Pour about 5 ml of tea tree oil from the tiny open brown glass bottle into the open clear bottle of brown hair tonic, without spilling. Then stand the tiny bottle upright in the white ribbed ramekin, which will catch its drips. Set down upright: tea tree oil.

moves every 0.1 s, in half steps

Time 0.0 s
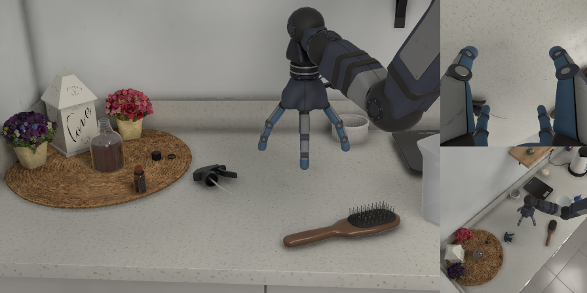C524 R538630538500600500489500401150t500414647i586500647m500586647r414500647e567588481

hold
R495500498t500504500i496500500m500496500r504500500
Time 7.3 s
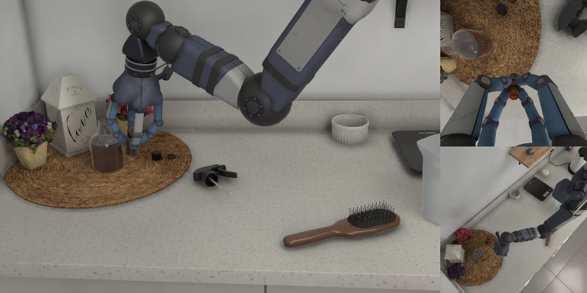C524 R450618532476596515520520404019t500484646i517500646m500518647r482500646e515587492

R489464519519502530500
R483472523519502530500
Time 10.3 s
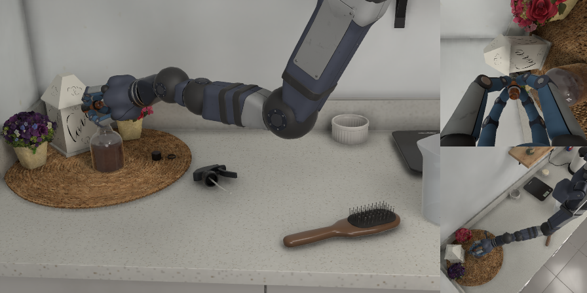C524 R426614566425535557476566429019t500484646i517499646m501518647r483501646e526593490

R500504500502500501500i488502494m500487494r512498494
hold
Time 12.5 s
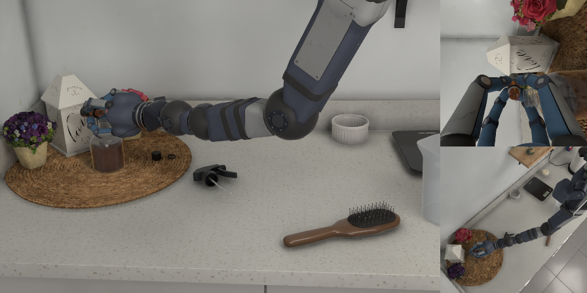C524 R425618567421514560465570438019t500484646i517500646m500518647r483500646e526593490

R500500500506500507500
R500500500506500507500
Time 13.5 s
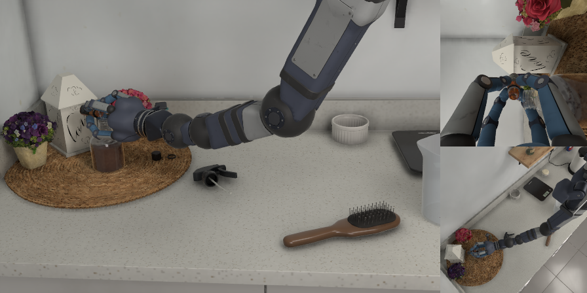C524 R425618567421504561459571442019t500484647i517500646m499518646r482500646e525592491

R500500500503500503500m501487494
R497500501503500503500
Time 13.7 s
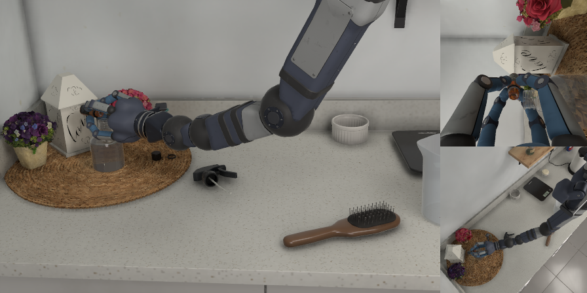C524 R425618567421502561458571443019t500484647i517500646m500518646r483500646e524592491

R500500500503500503500
R500500500503500503500
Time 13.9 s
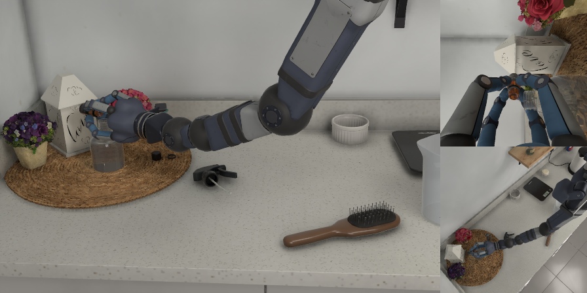C524 R425618567421500561457571444019t500484647i517500646m500518646r483500646e524592491

R501502498503500503500
R500498500503500503500
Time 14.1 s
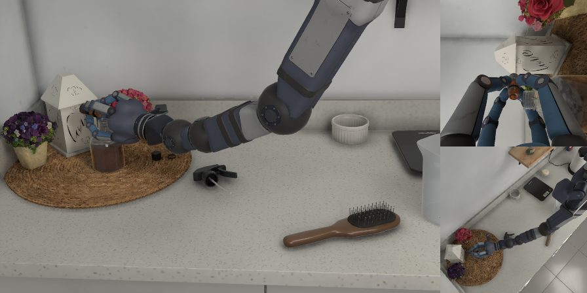C524 R425618566421498561456571445019t500484647i517500646m500518646r483500646e523591492

R500500500503500503500
R500500500503500503500
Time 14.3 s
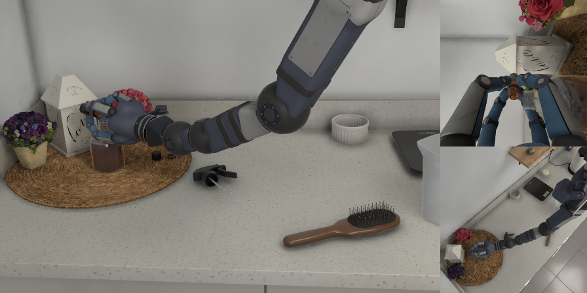C524 R425618567421497561455571445019t500484647i517500646m500518646r483500646e523591492

R500498500503500503500
R500500500503500503500
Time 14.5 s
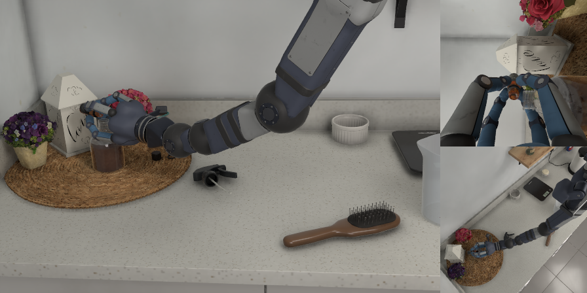C524 R425618566421496561455571446019t500484647i517500646m500518646r483500646e522591492

R500498500503500503500
R500500500503500503500
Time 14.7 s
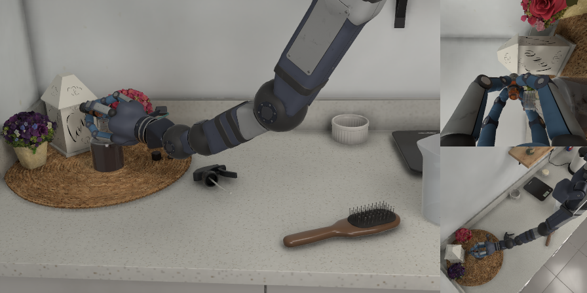C524 R425618566421494561454571447019t500484647i517500646m500518646r483500646e522591493

R500500500503500503500
R500500500503500503500
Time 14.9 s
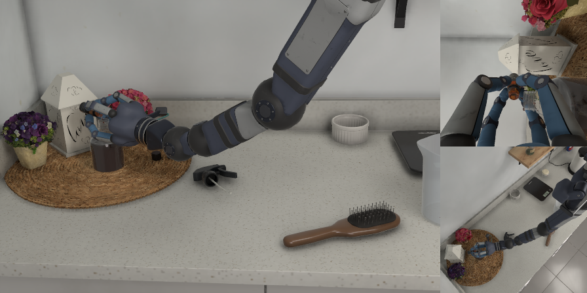C524 R425618566421492561453571447019t500484647i517500646m500518646r483500646e521590493

hold
hold
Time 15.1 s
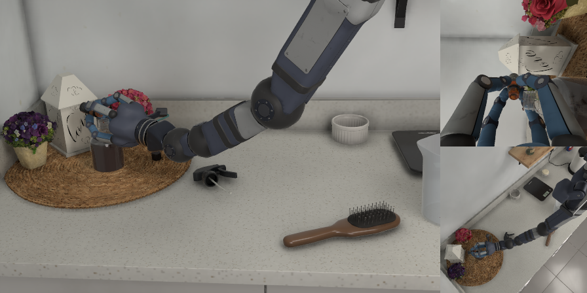C524 R425618566421491561452571448019t500484647i517500646m500518646r483500646e521590494

hold
hold
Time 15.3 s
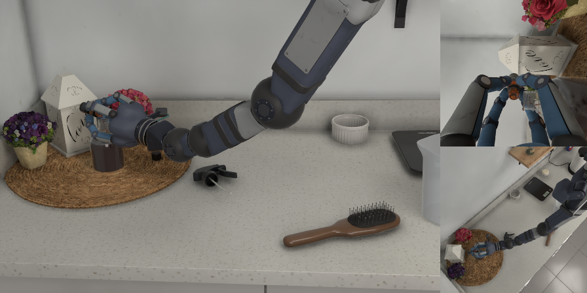C524 R425618566421491561452571448019t500484647i517500646m500518646r483500646e521590494

hold
hold
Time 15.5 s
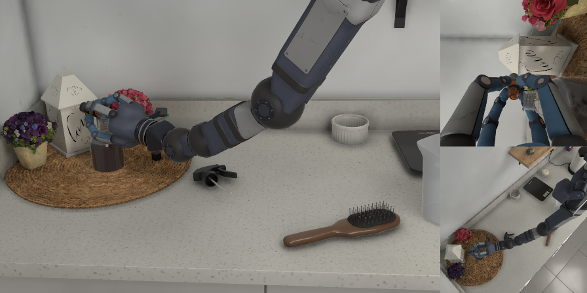C524 R425618566421491561452571448019t500484647i517500646m500518646r483500646e521590494

hold
hold
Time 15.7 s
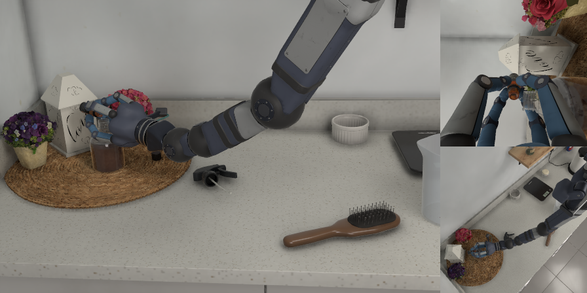C524 R425618566421491561452571448019t500484647i517500646m500518646r483500646e521590494

hold
hold
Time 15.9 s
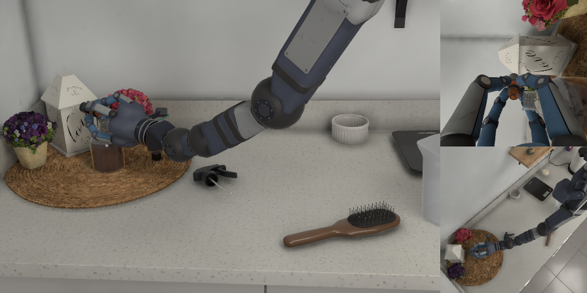C524 R425618566421491561452571448019t500484647i517500646m500518646r483500646e521590494

R500500500496500498500
R499500502494500493500
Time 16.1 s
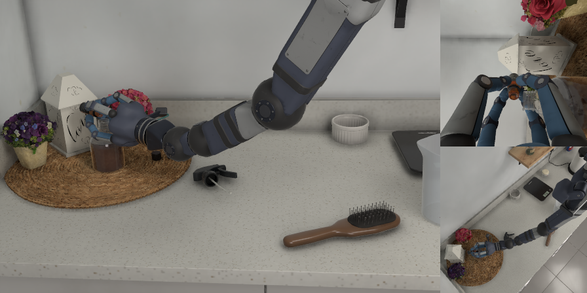C524 R425618567421493561453570447019t500484647i517500646m500518646r483500646e521590493

R499500502490500487500
R499498502488500484500
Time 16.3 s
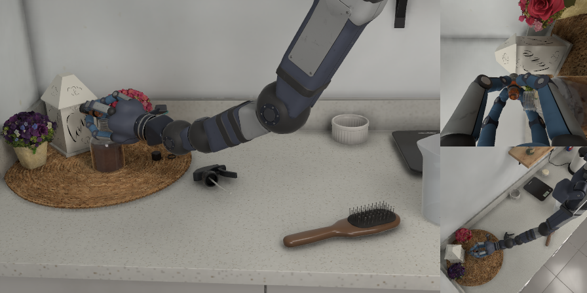C524 R425618567421498561456571445019t500484647i517500646m500518646r483500646e523591492

R500494500485500480500
R500492500481500478500
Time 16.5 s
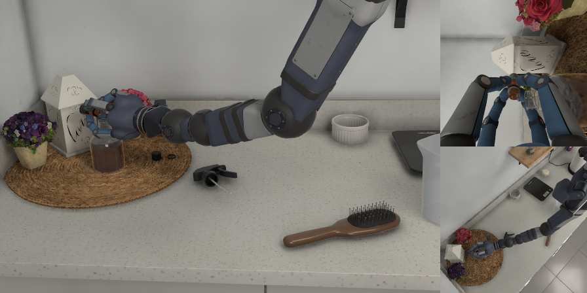C524 R425618567421507561461571441019t500484647i517500646m500518646r483500646e525593490

R501488498481500478500
R501484498482500477500i488500494m502487494r512500494
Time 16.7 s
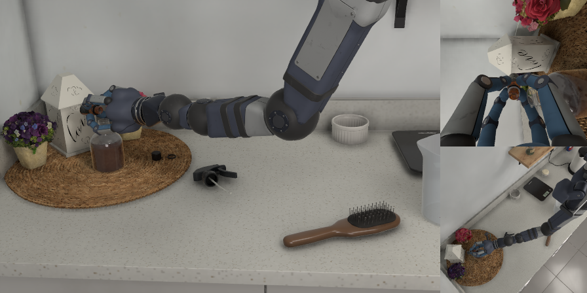C524 R425617566422521559468569435019t500484647i517500646m500518646r483500646e526593489

R501482498482500477500
R502478501482500477500
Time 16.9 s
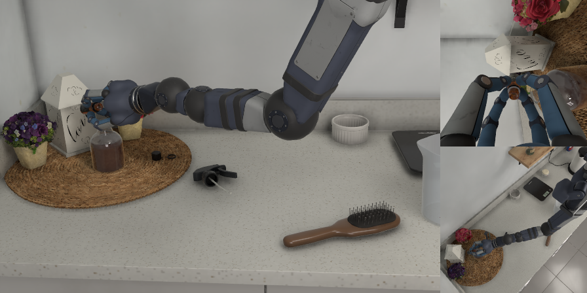C524 R425615566425531558474567430018t500484647i517499646m501518646r483500646e526593490

R516476503481502474500
R534476506479504473500
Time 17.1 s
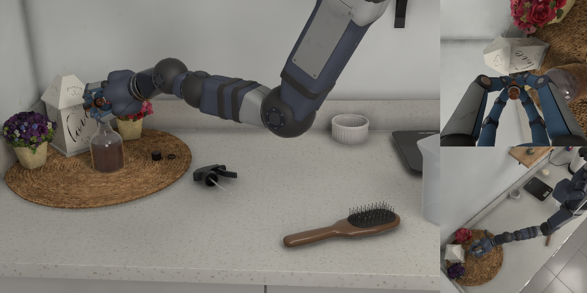C524 R428612567429543556480564426018t500484647i517499646m501518646r483501646e525593491

R557480510477508472500
R577482514476510474500
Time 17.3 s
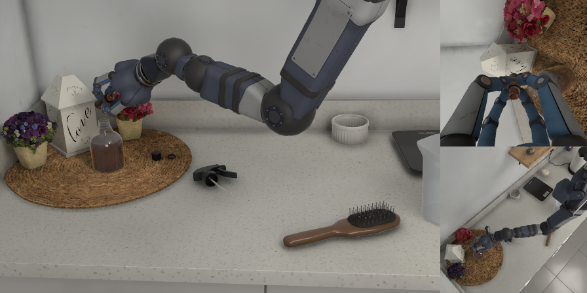C524 R435610568435554554484560421018t500484647i517499646m501518646r483501646e525592492

R589488516479512478500i487502494m500487494r512498495
R597494519481516478500
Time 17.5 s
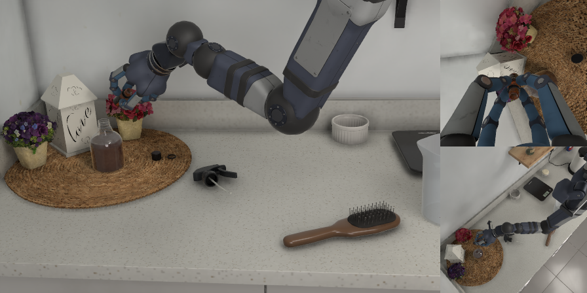C524 R442609569441561553485556419019t500484647i517499646m501518646r483500646e527592493

R597498519482516481500
R599500520481516483500
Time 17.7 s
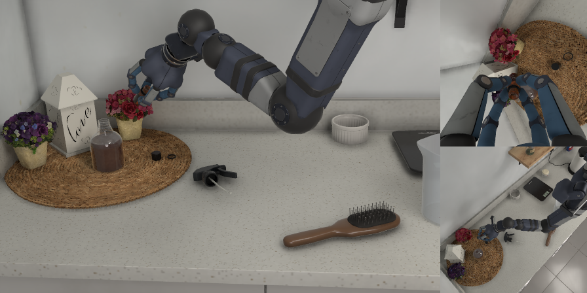C524 R453609571448568552484552416019t500484647i517500646m500518646r482500647e529593494

R600502520481518483500
R599502520483518484500
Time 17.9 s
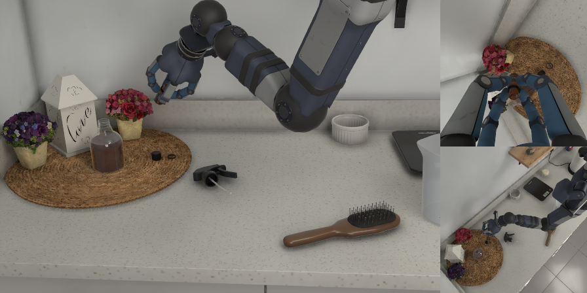C524 R467609573458576550480546414019t500484647i517500646m500518646r482500647e531593496

R599504520482518486500
R600508520482518487500
